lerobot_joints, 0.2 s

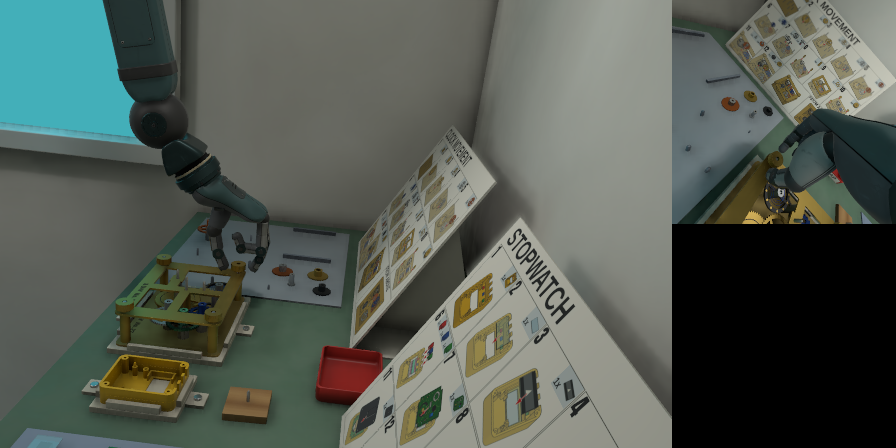R joints 24 58 110 -25 0, 551 -203 874, 0 0 -100, 91 -41 0, 16, tips 15 25 124, 15 69 125, 7 43 74. Torso joints 792. Base. Camera 258 -950 1230, 49 80 -33, 87 -49 10
{"j1.pos": 24.1, "j2.pos": 58.3, "j3.pos": 109.7, "j4.pos": -24.8, "j5.pos": 0.1, "grip.pos": 17, "thumb_x.pos": 14.5, "thumb_y.pos": 24.8, "thumb_z.pos": 124.0, "index_x.pos": 15.4, "index_y.pos": 69.1, "index_z.pos": 125.4, "middle_x.pos": 6.6, "middle_y.pos": 43.3, "middle_z.pos": 74.2, "t1.pos": 792.1, "forward.pos": 0.0, "left.pos": 0.0, "turn_left.pos": 0.0}

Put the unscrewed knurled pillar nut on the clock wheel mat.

{"j1.pos": 24.1, "j2.pos": 58.4, "j3.pos": 109.7, "j4.pos": -24.9, "j5.pos": 0.1, "grip.pos": 11, "thumb_x.pos": 15.5, "thumb_y.pos": 28.8, "thumb_z.pos": 124.0, "index_x.pos": 15.4, "index_y.pos": 64.1, "index_z.pos": 125.5, "middle_x.pos": 6.6, "middle_y.pos": 43.3, "middle_z.pos": 74.3, "t1.pos": 792.1, "forward.pos": 0.0, "left.pos": 0.0, "turn_left.pos": 0.0}
